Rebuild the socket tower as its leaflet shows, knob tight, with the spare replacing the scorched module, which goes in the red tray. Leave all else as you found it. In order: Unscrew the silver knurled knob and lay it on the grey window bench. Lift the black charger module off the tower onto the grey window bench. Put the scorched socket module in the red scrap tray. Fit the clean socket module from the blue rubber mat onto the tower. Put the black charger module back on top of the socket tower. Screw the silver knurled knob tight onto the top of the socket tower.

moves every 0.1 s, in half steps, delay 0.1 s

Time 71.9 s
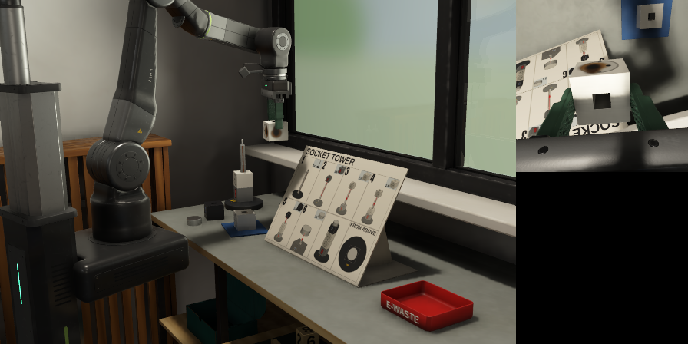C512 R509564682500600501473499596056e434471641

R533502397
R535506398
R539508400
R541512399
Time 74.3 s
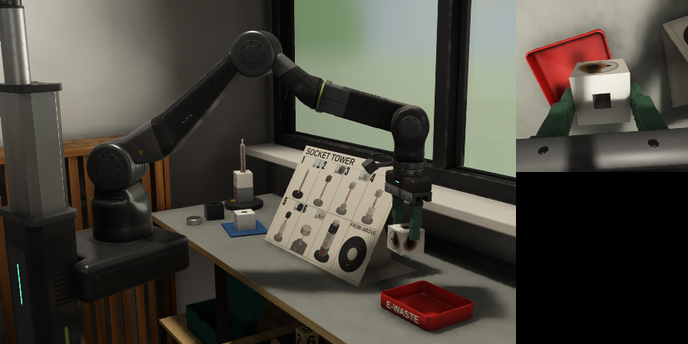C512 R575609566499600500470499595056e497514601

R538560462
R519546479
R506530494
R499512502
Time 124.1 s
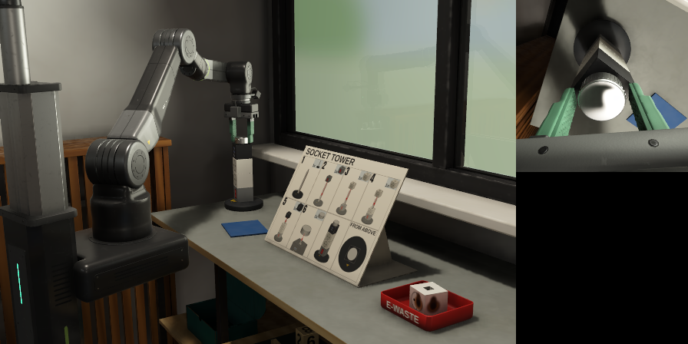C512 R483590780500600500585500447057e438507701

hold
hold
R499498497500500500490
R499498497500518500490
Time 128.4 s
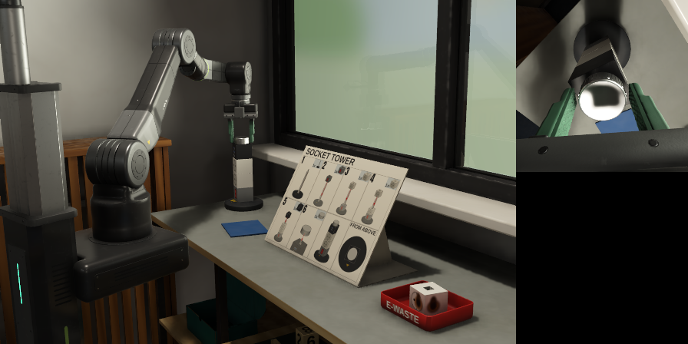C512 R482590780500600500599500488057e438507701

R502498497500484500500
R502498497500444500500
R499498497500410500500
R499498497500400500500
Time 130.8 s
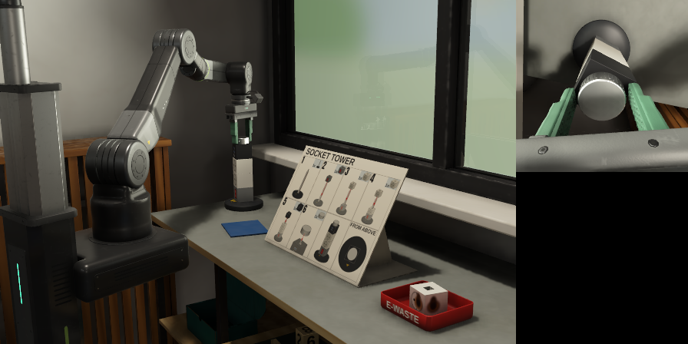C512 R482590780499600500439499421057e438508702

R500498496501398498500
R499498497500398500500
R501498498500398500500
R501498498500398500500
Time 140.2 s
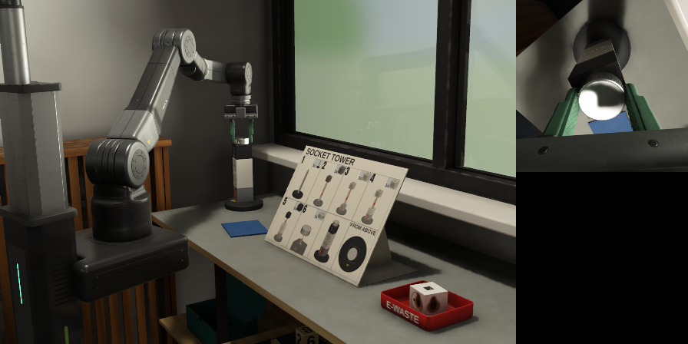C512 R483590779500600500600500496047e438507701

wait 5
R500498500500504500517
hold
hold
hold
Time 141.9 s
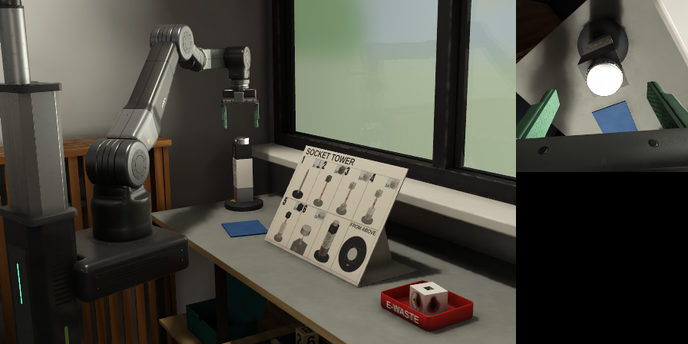C512 R481575779500600500600500494096e437504699

R467440488500500500503
R475460491
R485478494
R496490495
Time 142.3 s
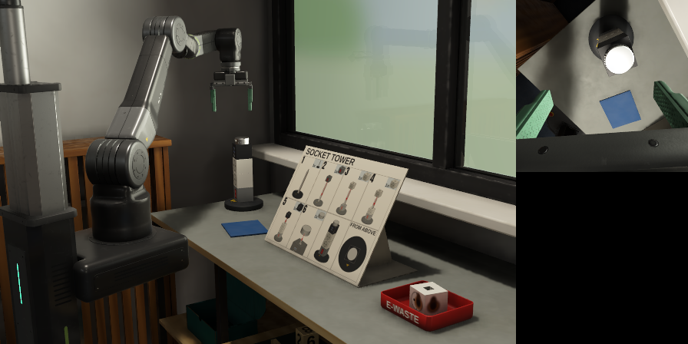C512 R475562778500600500600500495110e433499695

hold
hold
R499498497
hold
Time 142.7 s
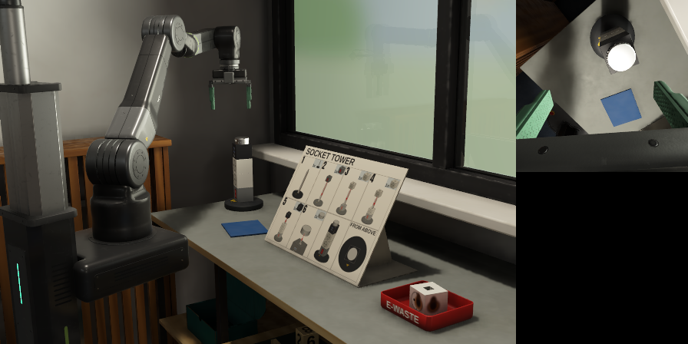C512 R474561778500600500600500495110e432498695

hold
hold
hold
hold
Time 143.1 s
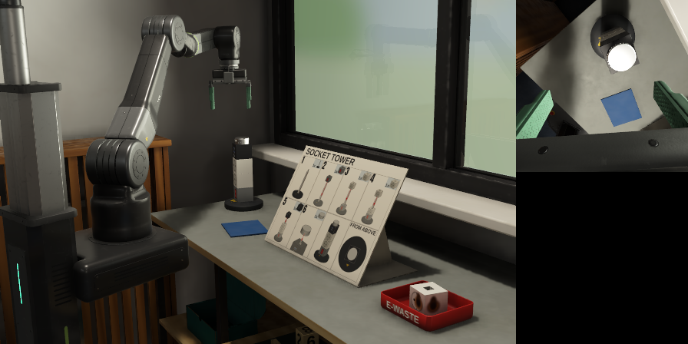C512 R474561778500600500600500495110e432498695

hold
hold
hold
hold
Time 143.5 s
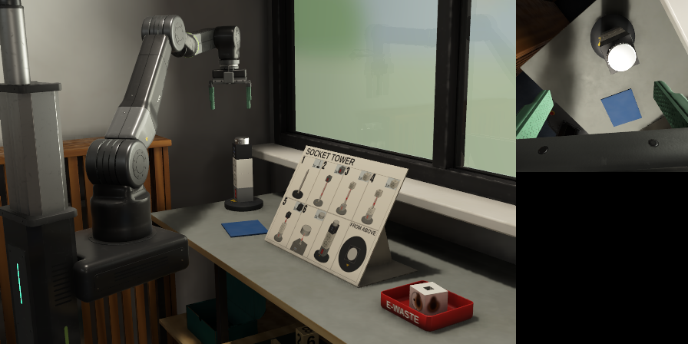C512 R474561778500600500600500495110e432498695

done
